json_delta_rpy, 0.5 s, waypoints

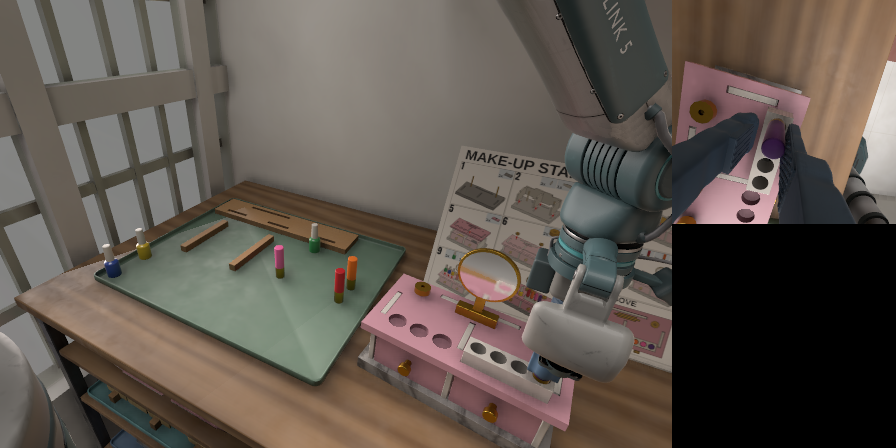R 494 -440 144, -1 -2 -100, -100 5 1, 26. Base. Camera 111 -376 483, 75 44 -49, 52 -85 4

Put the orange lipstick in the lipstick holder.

{"arm": {"position": {"x": -0.8, "y": 0.0, "z": 9.9}, "rotation": {"roll": 0.0, "pitch": 0.1, "yaw": 0.0}}}
